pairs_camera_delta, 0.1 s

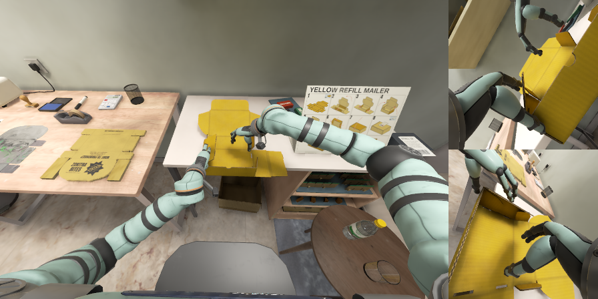R 71 -18 624, 1 62 79, -82 -45 36, 65, tips 13 2 105, 18 79 106, 3 79 105. L -77 40 607, -8 9 99, -23 97 -11, 81, tips 13 8 104, 17 -87 105, 3 -87 106. Base. Head 1 47. Camera 574, 0 -64 -77

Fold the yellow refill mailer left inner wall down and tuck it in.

R: position x=+27 y=-14 z=+12 rotation rx=+3.0 ry=-6.5 rz=-8.9 grip=-3 thumb thumb_x=+0 thumb_y=+1 thumb_z=-1 index index_x=+0 index_y=-2 index_z=-1 middle middle_x=+0 middle_y=-4 middle_z=+0 | L: position x=+0 y=+0 z=+1 rotation rx=-0.1 ry=+0.0 rz=+0.1 thumb thumb_x=+0 thumb_y=+1 thumb_z=+0 index index_x=+1 index_y=+1 index_z=+1 middle middle_x=+0 middle_y=+0 middle_z=+0 | base forward=+0 left=+0 turn_left=+0.0
